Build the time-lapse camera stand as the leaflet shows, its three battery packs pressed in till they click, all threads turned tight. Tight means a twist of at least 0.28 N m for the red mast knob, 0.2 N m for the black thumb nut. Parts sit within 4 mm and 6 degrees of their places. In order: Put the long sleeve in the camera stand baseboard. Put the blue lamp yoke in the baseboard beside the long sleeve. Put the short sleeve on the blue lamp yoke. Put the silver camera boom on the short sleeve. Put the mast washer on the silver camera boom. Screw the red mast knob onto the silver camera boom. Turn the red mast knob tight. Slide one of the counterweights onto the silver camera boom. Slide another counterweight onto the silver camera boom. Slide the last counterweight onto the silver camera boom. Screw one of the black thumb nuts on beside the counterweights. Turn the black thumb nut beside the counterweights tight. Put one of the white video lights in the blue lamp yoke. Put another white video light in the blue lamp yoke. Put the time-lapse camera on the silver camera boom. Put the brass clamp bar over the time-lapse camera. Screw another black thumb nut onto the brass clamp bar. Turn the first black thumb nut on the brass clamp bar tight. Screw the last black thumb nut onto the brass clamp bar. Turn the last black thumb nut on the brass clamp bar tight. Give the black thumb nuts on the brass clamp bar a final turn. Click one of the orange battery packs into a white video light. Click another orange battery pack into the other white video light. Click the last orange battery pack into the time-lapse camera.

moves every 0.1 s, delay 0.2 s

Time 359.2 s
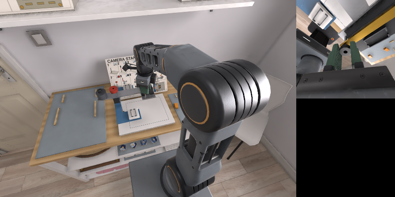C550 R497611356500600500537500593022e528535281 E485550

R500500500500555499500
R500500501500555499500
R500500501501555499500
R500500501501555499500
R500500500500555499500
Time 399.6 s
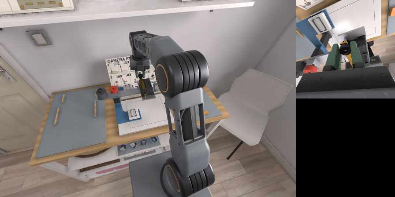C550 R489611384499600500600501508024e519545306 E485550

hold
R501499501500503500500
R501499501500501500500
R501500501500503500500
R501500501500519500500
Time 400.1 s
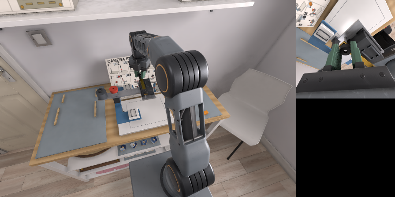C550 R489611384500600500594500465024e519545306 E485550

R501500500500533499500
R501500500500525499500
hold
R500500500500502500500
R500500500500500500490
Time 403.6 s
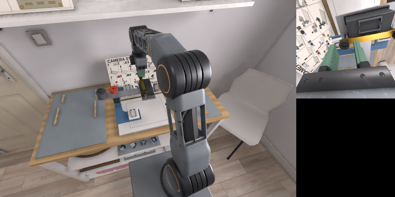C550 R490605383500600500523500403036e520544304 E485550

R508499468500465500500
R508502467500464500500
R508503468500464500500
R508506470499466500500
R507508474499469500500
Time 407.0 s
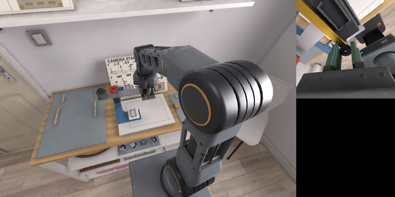C550 R497612355500600500596500471024e528535280 E485550

R501500500500504500490
hold
hold
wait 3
R500500500500524499500
R500500500499544499500
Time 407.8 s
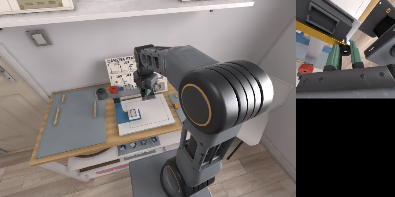C550 R497612355499600500583501445022e528535280 E485550

R500500500499534500490
R500500500500513500490
hold
hold
hold
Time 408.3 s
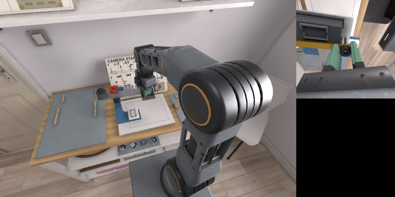C550 R497612355500600500553500415024e528535280 E485550

hold
R500500500500501500512
hold
hold
hold
R500497500
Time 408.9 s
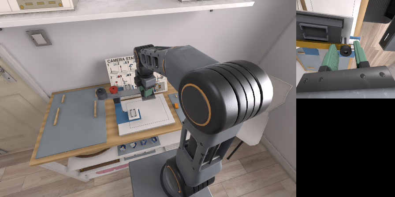C550 R497612355500600500552500415036e528535280 E485550

R500492500
R503485502500499500500
R508480505500497500500
R519481510500493500500
R531488516500489500500
R541495521500486500500
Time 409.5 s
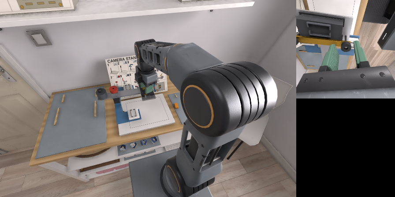C550 R498606355500600500554500416036e529535279 E485550

R546500523500484500500
R544508522500483500500
R539518520500483500500
R532530517501483500500
R526541514501483500500
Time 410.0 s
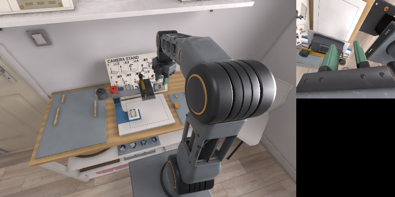C550 R519604366499600500574500433036e531536284 E485550

R523548511501483499500
R522550511500483499500
R521550511500483500500
R521551511501483500500
R521551510501483500500
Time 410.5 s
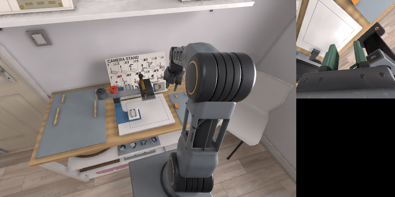C550 R534625374500600500591500460036e533539297 E485550

R521550510500483500500
R520548511501484500500
R519547510501485500500
R516539508501487500500
R512528506500490499500
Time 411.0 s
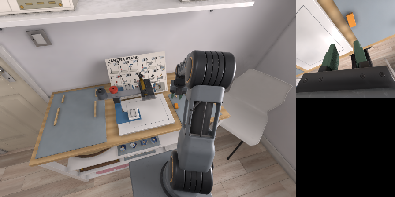C550 R546652379499600500599501490036e538549314 E485550

R506516504500494499500
hold
R500501500
hold
hold
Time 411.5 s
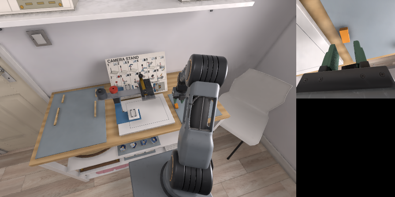C550 R551665382500600499600500505036e542556322 E485550

R500505500501500500503
R500511501501501500500
R500519501
R499523502
R499522502500501500500
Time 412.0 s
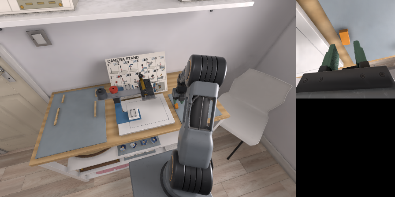C550 R551668383500600501600500505036e542557323 E485550

R500518501
R500512500
R500506500
hold
hold
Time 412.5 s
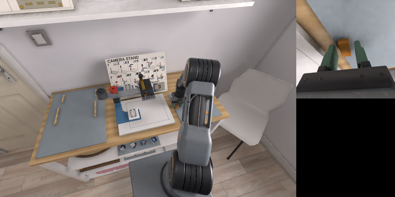C550 R551678383500600500600500504039e542563328 E485550

hold
R500500500500500500461
hold
hold
hold
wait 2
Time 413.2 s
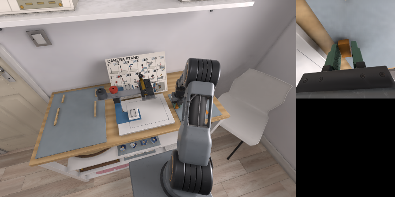C550 R551678383500600500600500504022e542563329 E485550

hold
hold
R500495499
R499487499
R497475496
R494465493500499500500
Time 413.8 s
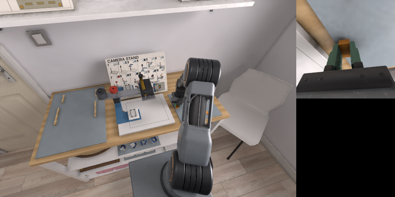C550 R551677383500600500600500504021e542563328 E485550

R491456488500498500500
R488452485500498500500
R487451483500498500500
R487451483499498500500
R486450483499498500500
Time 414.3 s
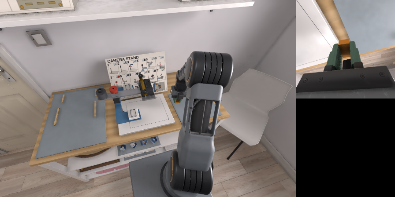C550 R546655377500600501600500506021e539550316 E485550

R486450483499498501500
R486450483500498501500
R487450483500498500500
R487450483499498500500
R486450483499498500500
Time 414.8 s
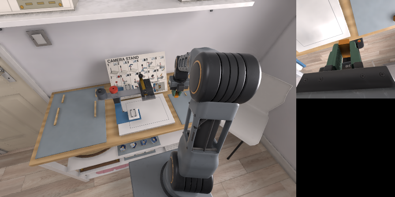C550 R539628368500600502600500510021e535539295 E485550

R485452485500498500500
R482456487500497500500
R473467494
R464478502499498501500
R455489510499498501500
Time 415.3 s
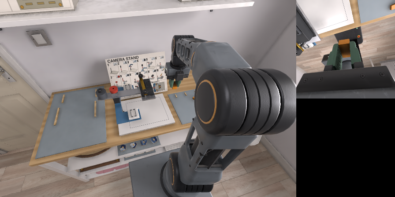C550 R530603360500600502599499514021e533534277 E485550

R450497515500498500500
R448500517500498500500
R447500517500498501500
R447500516500498501500
R448501516501498501500
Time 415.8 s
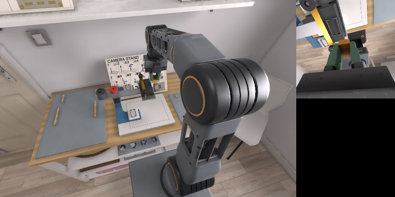C550 R505598366500600501598500517021e529536283 E485550

R451505518501498501500
R456511519500497500500
R465523521
R473534523501498501500
R480541524501498501500
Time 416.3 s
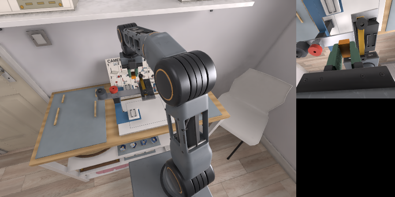C550 R479602375500600501598499522021e518541298 E485550

R484545525501498501500
R487545523501498501500
R489542520
R493532514500499500500
R496521508
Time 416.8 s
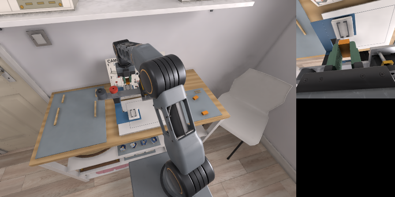C550 R469624387499600501597500525021e509552312 E485550

R499510503
hold
hold
hold
R501503500
R501507500
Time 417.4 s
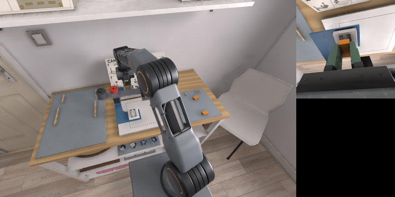C550 R467632390499600501597500526021e506557317 E485550

R502511500
R501512500500501499500
R501509500
R500506501
R500504501
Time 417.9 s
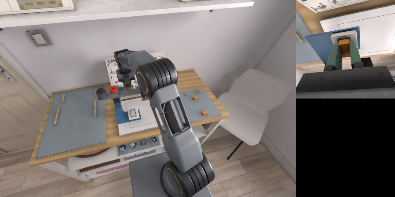C550 R468636390500600501597500525021e506558318 E485550

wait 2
R500506501
R500507501
R500510501
R501512501
R501513501
R501514501
hold
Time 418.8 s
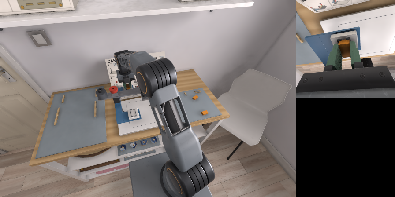C550 R468637390500600501597500525021e506559319 E485550

hold
R501512501
R501511501
R501507501
R501504501
R501501501
R501498501
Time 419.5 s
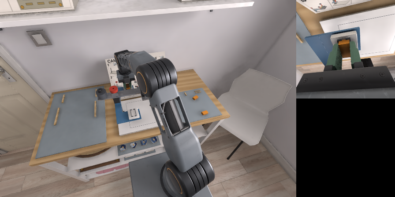C550 R468636390500600502597500525021e506559319 E485550

R501497501
R501496501
hold
hold
hold
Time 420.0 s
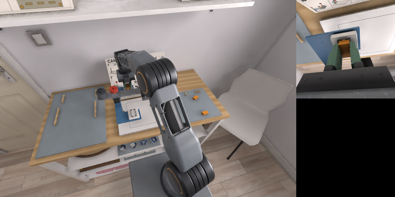C550 R468636390500600501597500525021e506559318 E485550

R501501501
R501503501
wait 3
R500500501500500500517
hold
hold
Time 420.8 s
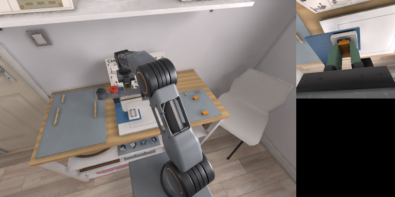C550 R468636390500600501597500525021e506559319 E485550

hold
hold
hold
R500497500
R501492500
R502482498
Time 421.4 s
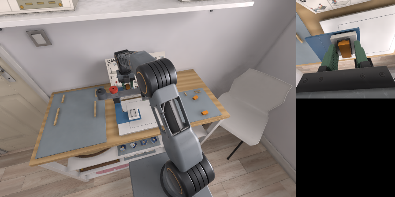C550 R468636390500600501597500525038e506559319 E485550

R505471495500502500500
R510462491500505500500
R516458486500507500500
R520455482500509500500
R521454479500510500500
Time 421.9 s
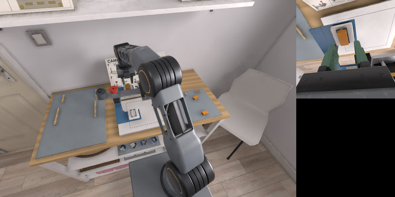C550 R470624388500600501598500521038e509554314 E485550

R522454479499510500500
R523454480499511500500
R525458481500511499500
R530465481500510499500
R538476483499510500500
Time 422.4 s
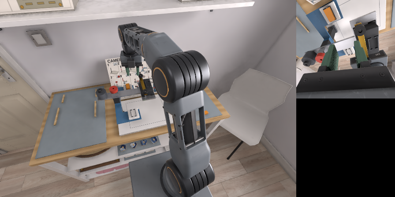C550 R482599377500600501600500503038e518542300 E485550

R546488486499511500500
R550499489499511500500
R549507494499510500500
R547517501500510500500
R543526509500510499500
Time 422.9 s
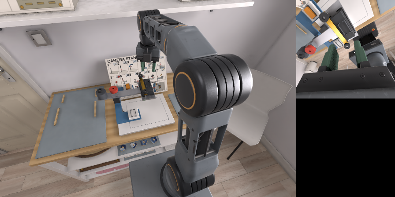C550 R503589369500600501599500483038e527536287 E485550

R540533514500511499500
R538536517500511499500
R538537518500510500500
R538537518500510500500
R538538518500511500500
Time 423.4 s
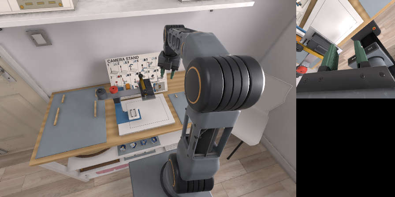C550 R526603374500600501593500464038e532537290 E485550

R538538518500511499500
R538538518500510499500
R538537518500510500500
R538537518501510500500
R538537518501510499500
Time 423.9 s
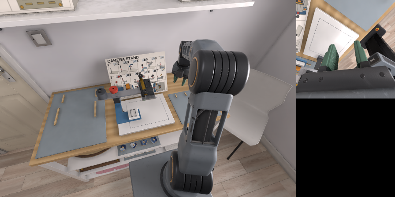C550 R547623383500600500585500447038e537543304 E485550

R538538518500511499500
R538538519500511500500
R538538519501510500500
R538537518501510500500
R537537517500510500500
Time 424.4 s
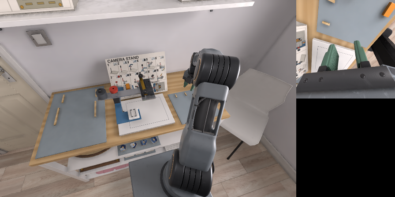C550 R568643393500600500572500431038e547555319 E485550

R536536517500510499500
R530530515500508499500
R521521510501505500500
R512512506501503500500
hold
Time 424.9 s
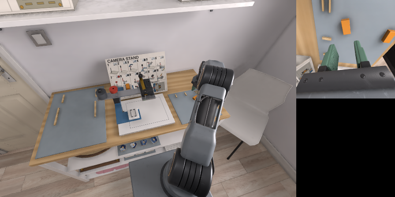C550 R587661401500600499559500419038e558573331 E485550

hold
hold
hold
R500506500
R500512500
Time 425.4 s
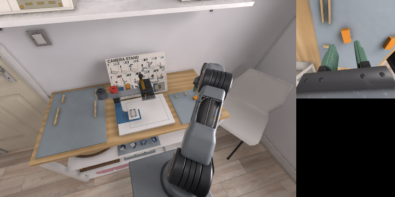C550 R590664403499600500557501418038e560577333 E485550

R500520500500500499500
R500525500
R500525499
R500520499
R500512499
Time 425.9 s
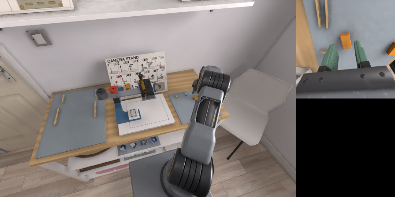C550 R590672403500600500557500418038e561581334 E485550

R500506500
R500503500
hold
R500500500
hold
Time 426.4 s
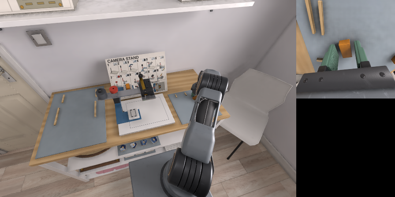C550 R590679403500600500557500418038e561584336 E485550

R500500500500500500462
hold
hold
hold
hold
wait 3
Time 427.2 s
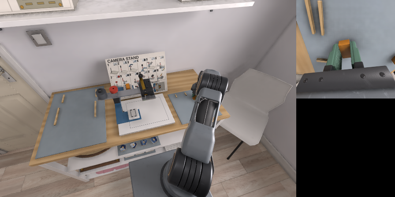C550 R590679403500600500557500418022e561584336 E485550

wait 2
R500494500
R498488498
R492480492500497500500
R484473486500494500500
R476470478499492500500
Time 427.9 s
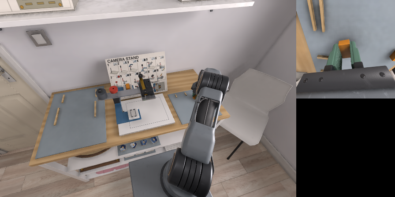C550 R589675402500600500557500418021e561582335 E485550

R469471471499490500500
R466472468500489500500
R465472467500488500500
R465472467499488500500
R465471467499488500500
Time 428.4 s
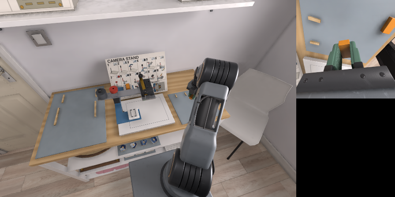C550 R574660388501600501571500430021e553561324 E485550

R465471467499488501500
R465472467499488501500
R465472467499488500500
R465472467499488500500
R465472467499488500500
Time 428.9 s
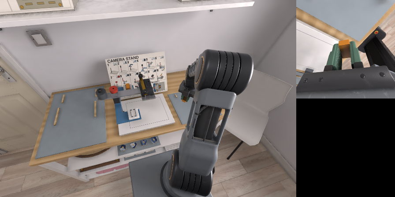C550 R555644370501600501585500447021e542544306 E485550

R465472468499488500500
R464472468499487501500
R465472468500487501500
R465471467500488500500
R465472467499488500500
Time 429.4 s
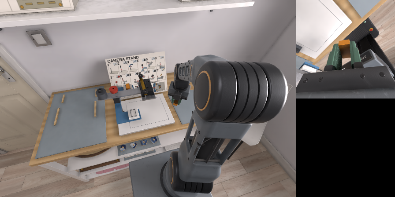C550 R536629353501600501595499468021e534535282 E485550

R463474469499488501500
R461477473499488501500
R457484478499488500500
R452492484499488500500
R450500491499488500500
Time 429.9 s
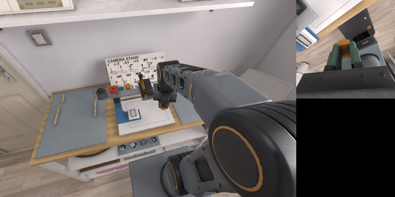C550 R516616337501600501599499490021e535534260 E485550

R451508498500488501500
R455518508500488501500
R460527515500488501500
R466532518500489501500
R472532517500491500500
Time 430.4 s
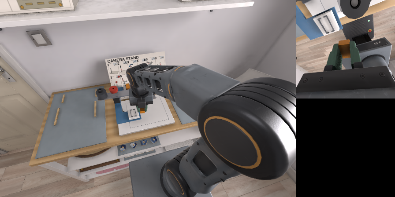C550 R491620335501600501599499513021e533534268 E485550

R481525513500494500500
R489517508500496501500
R496508503
hold
hold
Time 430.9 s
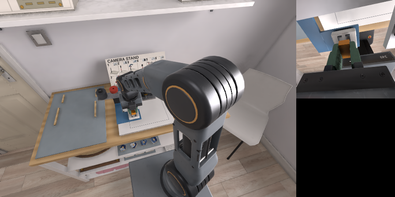C550 R480633341501600501597499525021e522536283 E485550

R500502500
R500505500501500500500
R500507499
R500508499
R500506500
R500504501
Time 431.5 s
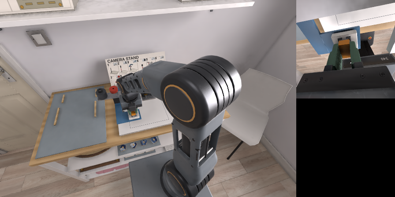C550 R480635341500600502597499525021e521537284 E485550

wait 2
R500504500
R500505500
R500507500
R500509500
R500511500
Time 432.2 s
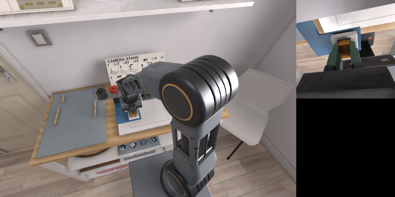C550 R480637341500600502597499525021e520537285 E485550

R500512500
R500513501
R500514500
hold
hold
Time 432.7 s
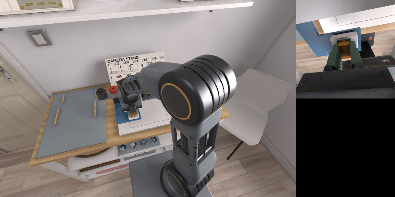C550 R479637342500600502597499525022e520537286 E485550

hold
R500510500
R500509500
R500506500
R500503500
R500500500
R500498500
R500497500
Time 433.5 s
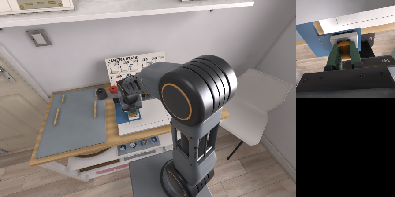C550 R480637341500600502597500525021e520537285 E485550

R500497500
hold
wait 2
R500501500
R500503500
R500503500
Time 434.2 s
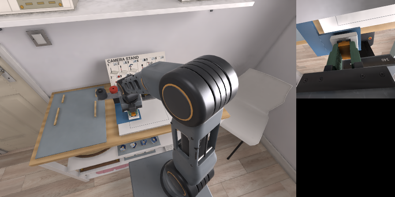C550 R480637341500600502597499525021e521537285 E485550

hold
hold
R500501500500501500517
hold
hold
hold
